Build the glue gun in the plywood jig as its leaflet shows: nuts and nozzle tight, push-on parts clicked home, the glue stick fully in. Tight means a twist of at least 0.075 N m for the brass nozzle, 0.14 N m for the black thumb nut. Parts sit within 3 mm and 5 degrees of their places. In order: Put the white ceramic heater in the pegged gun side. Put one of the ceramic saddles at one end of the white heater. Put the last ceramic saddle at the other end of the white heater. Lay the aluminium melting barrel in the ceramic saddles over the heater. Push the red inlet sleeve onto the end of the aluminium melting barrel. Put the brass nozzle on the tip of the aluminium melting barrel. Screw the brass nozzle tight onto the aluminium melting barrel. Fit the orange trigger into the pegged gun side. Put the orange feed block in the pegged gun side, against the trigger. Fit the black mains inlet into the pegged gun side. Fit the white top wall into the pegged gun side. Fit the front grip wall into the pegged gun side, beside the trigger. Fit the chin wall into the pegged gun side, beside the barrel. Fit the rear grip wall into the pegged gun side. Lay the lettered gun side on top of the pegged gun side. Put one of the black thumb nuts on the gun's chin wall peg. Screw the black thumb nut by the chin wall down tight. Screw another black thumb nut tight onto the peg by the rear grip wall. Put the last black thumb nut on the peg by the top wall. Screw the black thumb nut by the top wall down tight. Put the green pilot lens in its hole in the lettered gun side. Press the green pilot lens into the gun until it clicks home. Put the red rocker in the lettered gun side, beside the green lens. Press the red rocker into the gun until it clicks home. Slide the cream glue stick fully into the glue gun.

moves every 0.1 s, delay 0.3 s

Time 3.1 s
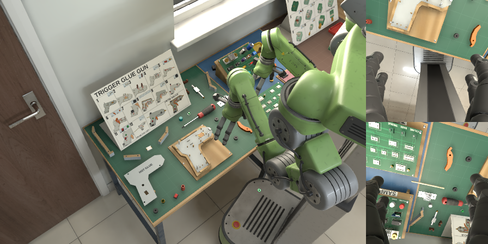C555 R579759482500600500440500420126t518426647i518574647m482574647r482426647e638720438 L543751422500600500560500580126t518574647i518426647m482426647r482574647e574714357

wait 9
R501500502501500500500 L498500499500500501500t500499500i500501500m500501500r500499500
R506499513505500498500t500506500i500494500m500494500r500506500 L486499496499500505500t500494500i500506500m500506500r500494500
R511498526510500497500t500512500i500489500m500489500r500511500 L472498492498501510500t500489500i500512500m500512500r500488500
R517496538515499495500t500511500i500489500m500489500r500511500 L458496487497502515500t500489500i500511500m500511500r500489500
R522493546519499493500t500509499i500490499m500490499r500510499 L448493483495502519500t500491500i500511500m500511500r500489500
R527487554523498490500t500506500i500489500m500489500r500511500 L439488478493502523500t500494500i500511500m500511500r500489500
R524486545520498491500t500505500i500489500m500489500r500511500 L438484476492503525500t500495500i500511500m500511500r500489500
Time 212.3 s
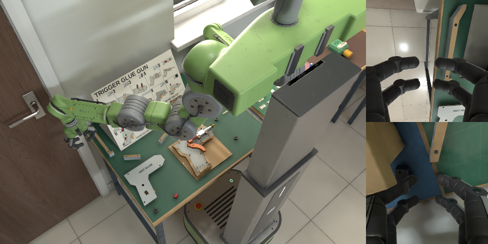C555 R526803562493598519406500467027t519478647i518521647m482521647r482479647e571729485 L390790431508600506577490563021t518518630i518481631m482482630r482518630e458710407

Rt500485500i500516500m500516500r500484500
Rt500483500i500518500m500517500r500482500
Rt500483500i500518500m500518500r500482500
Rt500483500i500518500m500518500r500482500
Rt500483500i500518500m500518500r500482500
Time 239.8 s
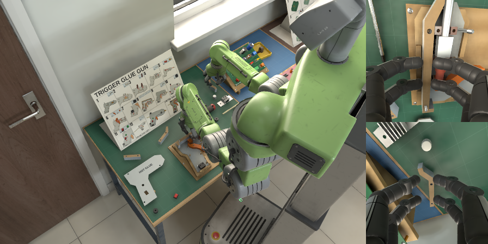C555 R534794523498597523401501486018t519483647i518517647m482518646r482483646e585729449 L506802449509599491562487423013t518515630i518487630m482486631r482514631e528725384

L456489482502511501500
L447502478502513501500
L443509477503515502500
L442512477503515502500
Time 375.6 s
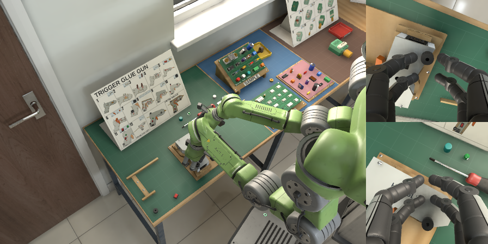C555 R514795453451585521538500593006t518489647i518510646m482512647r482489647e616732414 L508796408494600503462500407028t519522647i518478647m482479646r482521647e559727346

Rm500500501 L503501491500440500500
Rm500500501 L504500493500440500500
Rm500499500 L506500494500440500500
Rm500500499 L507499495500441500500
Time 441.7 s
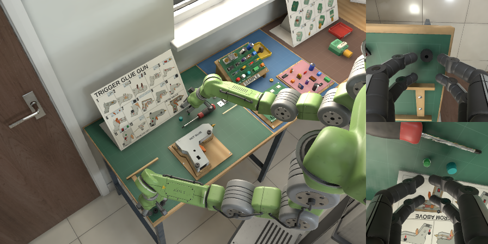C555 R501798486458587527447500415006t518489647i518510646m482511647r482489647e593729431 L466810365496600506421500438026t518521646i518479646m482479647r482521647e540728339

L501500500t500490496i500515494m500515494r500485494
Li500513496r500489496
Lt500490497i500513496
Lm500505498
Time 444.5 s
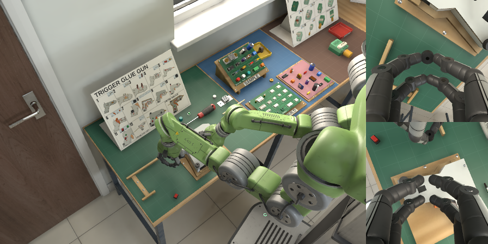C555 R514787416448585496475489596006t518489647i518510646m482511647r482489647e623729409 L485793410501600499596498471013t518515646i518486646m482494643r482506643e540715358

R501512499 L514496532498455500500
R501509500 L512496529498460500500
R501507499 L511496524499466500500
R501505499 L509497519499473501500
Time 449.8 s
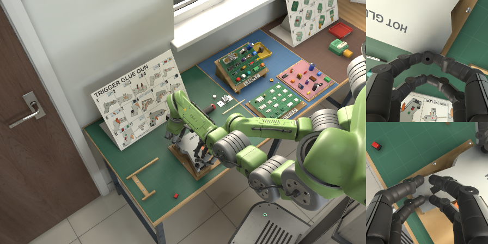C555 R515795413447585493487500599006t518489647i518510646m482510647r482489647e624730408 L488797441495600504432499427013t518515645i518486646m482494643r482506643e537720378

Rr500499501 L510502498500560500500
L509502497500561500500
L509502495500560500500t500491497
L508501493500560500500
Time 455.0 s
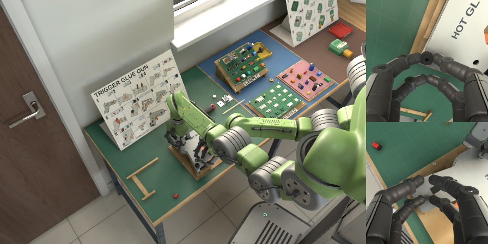C555 R515795413447585493487500599006t518489647i518510646m482511647r482489647e624730408 L489797435496600494575499433013t518514646i518485647m482494643r482506643e537715378

Rr500496501 L499500508500561500500
L502499508500561500500
L503499508500561500500
L505500507500561500500
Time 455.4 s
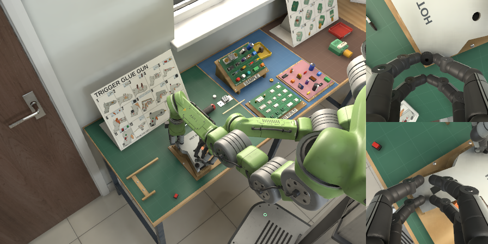C555 R515795413447585493487500599006t518489647i518510646m482511647r482489647e624730408 L488797438493600500496500400014t518514646i518485647m482494643r482506643e537718377

L507499506500561500500
L508499504501561500500
L508499502501561499500
Rm500504502 L509499500500561500500
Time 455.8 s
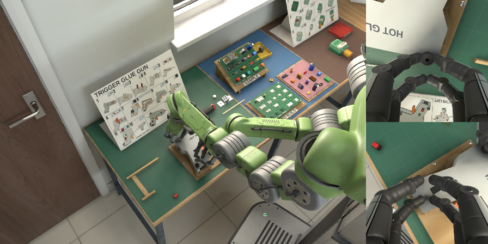C555 R515795413447585493487500599006t518489647i518510646m482511646r482489646e624730408 L489797441496600505421500439013t518515646i518486647m482494643r482506643e537720377

L509499499500561500500
L509499497500561500500t501490497i499514495
L508499495500561500500i499514495
Rr500497502 L507499493500561500500i499514494
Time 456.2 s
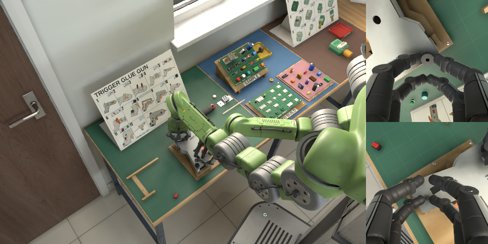C555 R515795413447585493487500599006t518489647i518510646m482511646r482489646e624730408 L493797442502600507403500523013t518515646i518486647m482494643r482506643e538721377

L505500493500557499500t500489496i498514494
L503500495500536499500i499514494
L502499498500514500500i499514495
Rr500496502 L501499499i499514495
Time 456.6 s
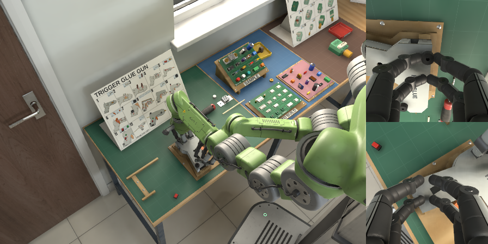C555 R515795413447585493487500599006t518489647i518510646m482511647r482489647e624730408 L496797440507600503454501589013t519515647i518486647m482494643r482506643e537722377

Li499514494
Lt500492497i499511496m500503499r500497499
Lt500497499i500504499m500501500r500499500
L500499500500496500500t500501500i500499500m500499500r500501500
L499499502500475500500t500501500i500499500m500499500r500501500
L497499505500453500500t500502500i500498500m500498500r500502500
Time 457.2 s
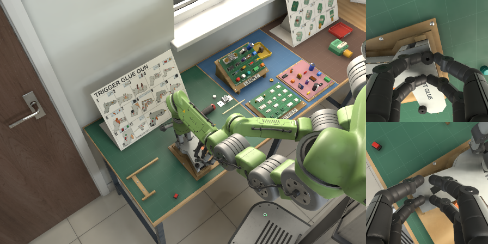C555 R515795413447585493487500599006t518489647i518510646m482511647r482489647e624730408 L496797439507600502465501594014t519515647i518485647m482493643r482507643e538722377

L494499505500442500500t500502500i500498500m500497500r500503500
L493499504500440500500t500505500i500495500m500493501r500507501
L492500502500439500500t500504499i500495499m500490502r500510502
Rr500495502 L492500501500439500500m500491502r500509502
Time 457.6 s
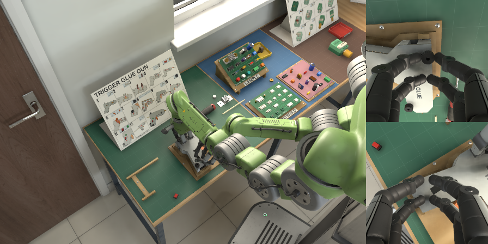C555 R515795413447585493487500599006t518489647i518510646m482511647r482489647e624730408 L495797441505600505428501570019t519518647i518483647m482492643r482508643e537721377

L492500499500439501500m500493502r500507502
L493499498500439501500t499500500i500499500
L494499496500439500500m500497501r500503501
L494499494500439500500
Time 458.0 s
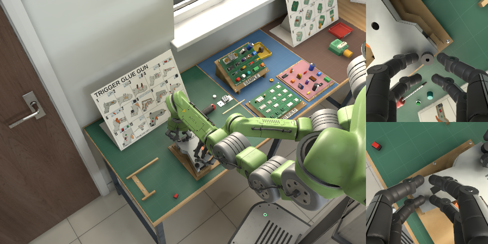C555 R515795413447585493487500599006t518489647i518510646m482511647r482489647e624730408 L491797442500600507401501489028t519522647i518479646m482482645r482518645e537720377

L495500492499439500500
L497500492500439500500
L498500491500439500500
L500500490500439500500e498495501
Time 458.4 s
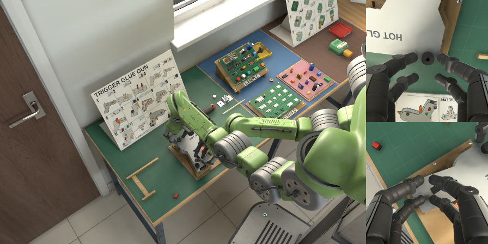C555 R515795413447585493487500599006t518489647i518510646m482511647r482489647e624730408 L488797440494600504445500416028t518522647i518478646m482479646r482521646e537717377

L502499491500440500500e498495502
Rm500504501 L504499492500439500500e499499501
L506499493499439500500e499499502
L507500494499439500500e499500502
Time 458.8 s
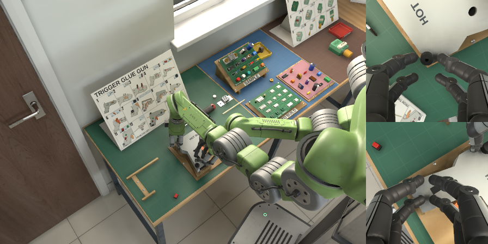C555 R515795413447585493487500599006t518489647i518510646m482511647r482489647e623730408 L488797436494600498530500404028t518522647i518478646m482478646r482522646e537715378

Rm500504502 L508499496500439500500e499498501
Rr500494502 L509500497500439500500e499498501
L509499499500439500500e499500501
L509499501500439500500e499500501
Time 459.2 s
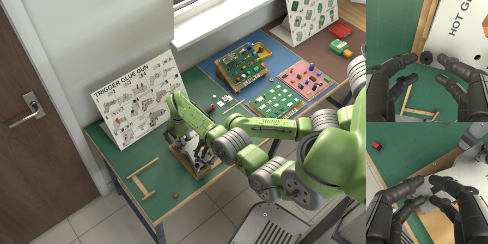C555 R515795413447585493487500599006t518489647i518510646m482511646r482489647e623730408 L490797434498600493592500462028t518522647i518478646m482478646r482522646e537715378

L508499503500439500500e499501501
L507500505500439500500t500497500i500502500m500502500r500498500e499500501
L506500506500440500500t500492500i500508500m500508500r500495500
L504499506500444500500t500495500i500510500m500505500
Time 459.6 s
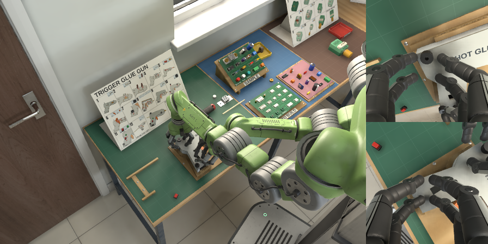C555 R515795413447585493487500599006t518489647i518510646m482511646r482489647e623730408 L494796434504600494588500547028t518522647i518478646m482478646r482522646e537715378

L503500504500463500500t500495500i500505500m500505500r500495500
Rm500505502 L501500501500489500500t500499500i500500499m500505500r500495500
L500500496500522500500i500499500r500495500
L498500493500547500500t500497498i500507498m500503498r500497498
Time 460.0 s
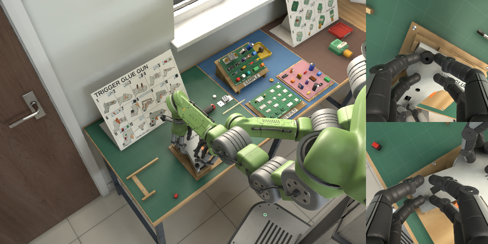C555 R515795413447585493487500599006t518489647i518510646m482511646r482489647e624730408 L496797437507600498526500597016t518517647i518484647m482484647r482517647e536713378

L495500492500559500500t500493497i500513496m500507496r500493496
L494500493500561500500t500490496i500516494m500510495r500490495e500509499
L493499495500561500500r500492497
L493499497500561500500i500514495
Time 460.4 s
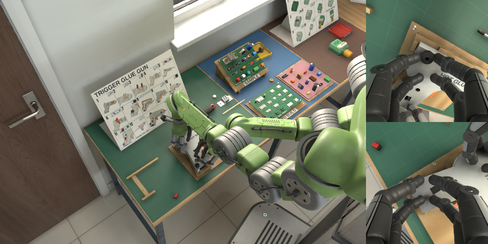C555 R515795413447585493487500599006t518489647i518510646m482511646r482489647e624730408 L496797435506600496551500586016t518516647i518484647m482488646r482513646e537714378

L492499499500561500500m500503499
L492500501500561500500
L493500503500561500500
L494499504501561500500
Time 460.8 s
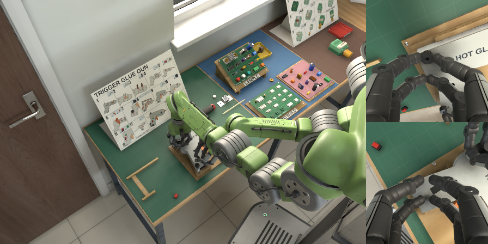C555 R515795413447585493487500599006t518489647i518510646m482511646r482489646e624731408 L492797433501600493599500515014t518515646i518485647m482494643r482507643e537717377

L495499506501561499500
L496500507500561500500
L498500508500561500500
L501499508500561500500
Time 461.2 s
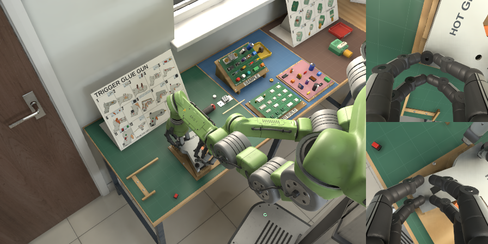C555 R515795413447585493487500599006t518489647i518510646m482511646r482489646e624731408 L489797434495600495575500433014t518515646i518485647m482494643r482507643e537720377

L502499508500561500500
L504500507501561500500
Rm500506502 L506499506501561499500
L507500505500561500500
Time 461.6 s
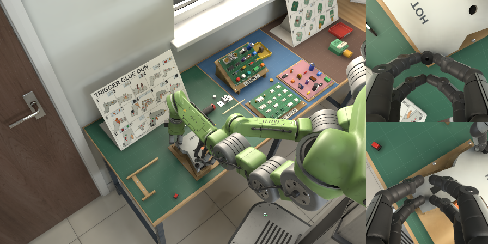C555 R515795413447585493487500599006t518489647i518510646m482511646r482489646e624731408 L487797438493600501485500401014t518515646i518485647m482494643r482507643e537722377

L508500504500561500500
L509499502500561500500
L510499500500561499500
L510499498500561500500
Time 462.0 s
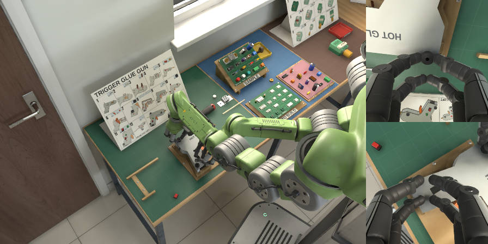C555 R515795413447585493487500599006t518489647i518510646m482511646r482489646e624731408 L490797442496600506414500449014t518515646i518485647m482494643r482507643e538724377

L509500496500561500500
L508499495500561500500
L506499493500561499500
L505499493501557499500
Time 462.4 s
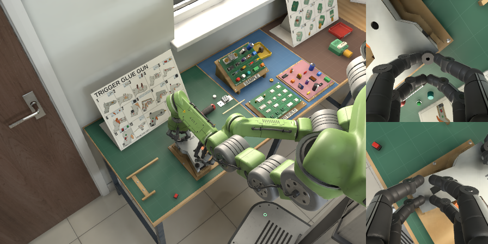C555 R515795413447585493487500599006t518489647i518510646m482511646r482489646e624731408 L493797442502600506403500523014t518516646i518486647m482494643r482507643e538724377

L503499495501536500500
L501499498500514500500
Rm500506503
hold
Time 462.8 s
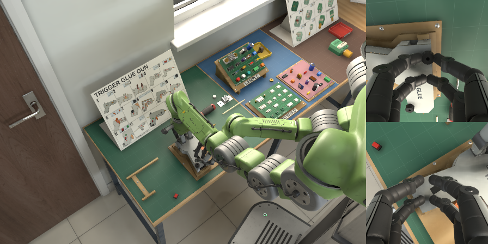C555 R515795413447585493487500599006t518489647i518510646m482511646r482489646e624731408 L496797439507600503461500592014t518516646i518486647m482494643r482507643e538726376

hold
hold
hold
L501499500
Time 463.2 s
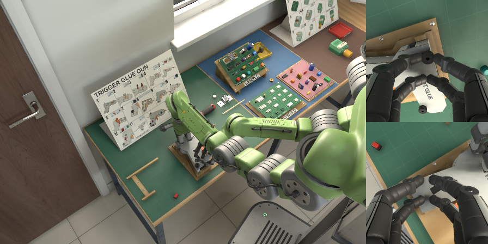C555 R515795413447585493487500599006t518489647i518510646m482511647r482489647e624731408 L496797439507600502465501594014t518516646i518486647m482494643r482507643e538725377

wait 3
L500498500t500495498i500507497m500502499r500498499
L500498500500496500500t500501500i500501500m500501500r500499500
L498498503500476501500i500499500m500499500r500501500
L497498505500454501500t500502500i500499500m500498500r500502500
L495499506500442501500t500502500i500498500m500497500r500503500
L494500504500440500500t500503500i500498499m500497500r500503500
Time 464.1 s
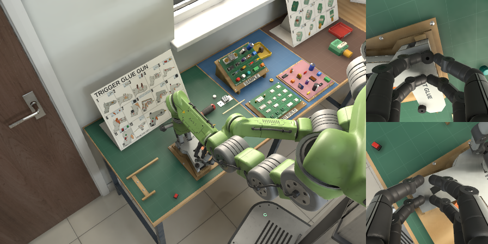C555 R515795413447585493487500599006t518489647i518510646m482511647r482489647e624731408 L496797439507600502463501593015t518516647i518485647m482493643r482507643e538725377

L492500502501440500500t500505500i500494499m500491502r500509502
Rm500507502 L492500501501439500500t500503500i500495500m500490503r500510503
L492500499500439500500i500497500m500491502r500509502
Rr500496502 L492500497500439500500m500494501r500506501
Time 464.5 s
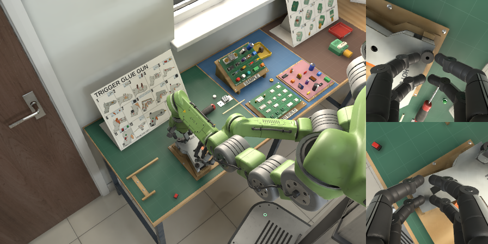C555 R515795413447585493487500599006t518489647i518510646m482511647r482489647e624731408 L494796442503600506410500543021t518519647i518482647m482491643r482510643e538724377

L493500495500440500500r500503501
L494499494500440500500r500502501
L495499493500440500500
L497499492500439500500
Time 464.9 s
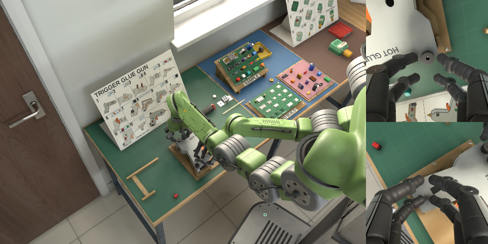C555 R515795413447585493487500599006t518489647i518510646m482511646r482489647e624731408 L490796442497600507409500458028t518522647i518478647m482480646r482520646e538723376

L499500491500439500500
L500500491500439500500
L502500491500440500500
L504499492500440500500
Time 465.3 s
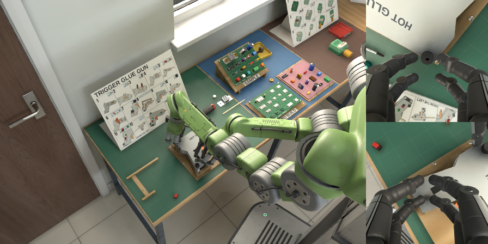C555 R515795412447585493487500599006t518489647i518510646m482511647r482489647e624731408 L488796438493600501484500401028t518522647i518478647m482479646r482522647e538720377

Rm500506502 L506500493500439500500
L507500494500439500500
L508499495500440500500
L508499497500440500500
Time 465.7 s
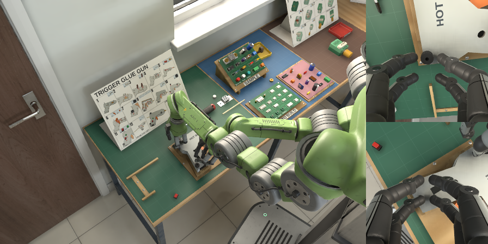C555 R515795412447585493487500599006t518489647i518510646m482511647r482489647e624731408 L489796435494600496566500425028t518522647i518478647m482479646r482522647e537717378

Rm500505503 L509500499500440500500
L509499501501439500500
L508499503501439500500
Rr500495502 L507500504500439500500t500497500i500503500m500502501r500497500
